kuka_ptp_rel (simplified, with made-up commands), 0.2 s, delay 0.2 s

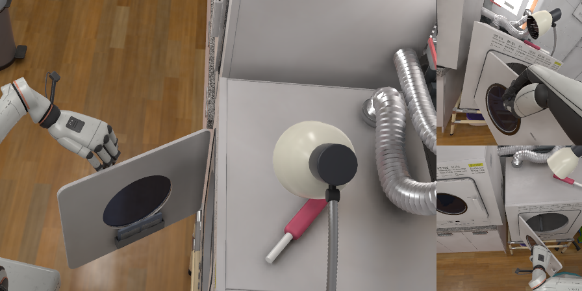R joints -93 -5 117 152 -95 -26, 248 443 1013, 32 17 -93, 94 -20 29, 0, tips 20 60 174, 31 74 178, 5 72 178, -18 74 173, -39 77 155. Torso joints 384. Camera 637 -673 2492, -5 64 -77, 98 19 9

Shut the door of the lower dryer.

PTP_REL {A1 2.69, A2 -3.23, A3 5.01, A4 -2.92, A5 -0.60, A6 1.82}
GRIP(0.5)
SET_thumb({thumb_x 2.7, thumb_y 20.1, thumb_z -6.9})
SET_index({index_x -0.7, index_y -10.9, index_z -5.0})
SET_middle({middle_x 1.0, middle_y -5.2, middle_z -3.0})
SET_little({little_x 0.0, little_y -1.1, little_z -0.1})
